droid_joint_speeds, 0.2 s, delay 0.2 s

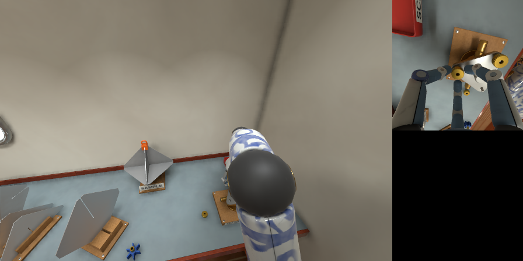R joints -44 24 -44 101 18 62 173, 497 70 106, 0 -1 -100, -100 -2 0, 30, tips 0 -22 146, 20 11 146, -20 12 146. Torso joints 423. Base. Camera 28 165 669, 83 13 -54, 16 -99 0

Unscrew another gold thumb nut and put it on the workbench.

[0.00, 0.00, 0.00, 0.00, 0.00, 0.00, 0.00, 0.94, 0.000, 0.021, -0.007, -0.026, -0.013, -0.008, 0.023, -0.013, -0.009, 0.000, 0.000, 0.000, 0.00]
